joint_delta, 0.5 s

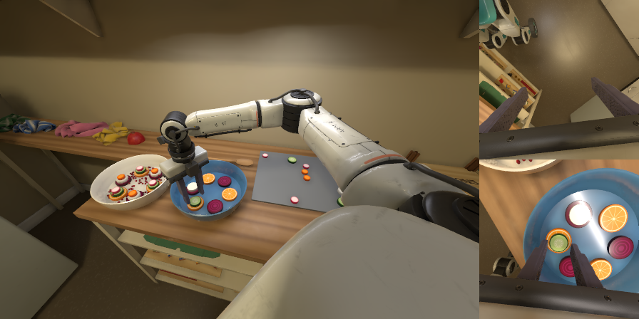R joints 94 38 -99 91 -87 83 49, 504 -190 910, 0 0 -100, 6 -100 0, 46. L joints 14 136 3 93 137 -104 5, 305 447 1235, 0 0 -100, 0 100 0, 128. Torso joints 363. Base. Head -43 38. Camera 133 -59 1345, 58 -54 -61, -68 -73 0

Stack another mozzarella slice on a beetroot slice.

R543657508640515538517503 L501499499500500500500500 B500500500 E500500
